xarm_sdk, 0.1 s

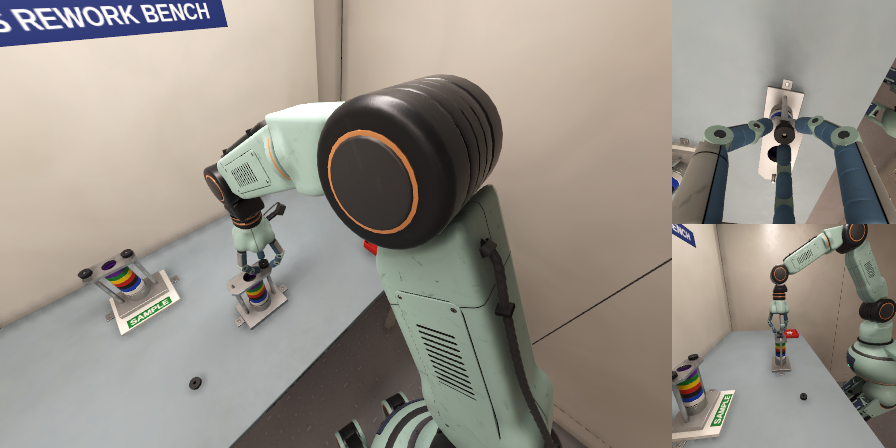R 455 183 1018, 1 0 -100, -100 1 -1, 30, tips 0 -23 146, 20 11 147, -20 12 147. Base. Camera 47 175 1515, 64 -31 -70, -43 -90 0
arm.set_servo_cartesian([454.8, 183.4, 1018.1, -179.5, 0.2, -90.4])
arm.set_gripper_position(179)
arm.move_thumb(0.0, -22.8, 146.2)
arm.move_index(20.0, 11.5, 147.1)
arm.move_middle(-19.9, 11.6, 146.6)
base.move(0.0, 0.0, 0.0)

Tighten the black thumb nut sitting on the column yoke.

arm.set_servo_cartesian([455.0, 183.3, 1018.0, -179.5, 0.2, -79.0])
arm.set_gripper_position(180)
arm.move_thumb(0.0, -22.9, 146.2)
arm.move_index(19.5, 11.5, 147.1)
arm.move_middle(-20.1, 11.3, 146.5)
base.move(0.0, 0.1, 0.0)
